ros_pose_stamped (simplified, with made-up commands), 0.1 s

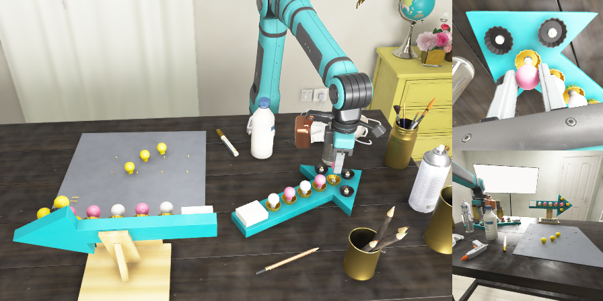R 576 338 86, 0 0 -100, 98 18 0, 27. Camera 1551 369 834, -75 -27 -60, -33 94 0
pose: {position: {x: 0.5763, y: 0.3378, z: 0.0864}, orientation: {x: -0.639, y: -0.769, z: 0.000, w: 0.001}}
gripper: {position: 0.0270}

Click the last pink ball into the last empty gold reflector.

pose: {position: {x: 0.5764, y: 0.3373, z: 0.0842}, orientation: {x: -0.639, y: -0.769, z: -0.001, w: 0.001}}
gripper: {position: 0.0212}
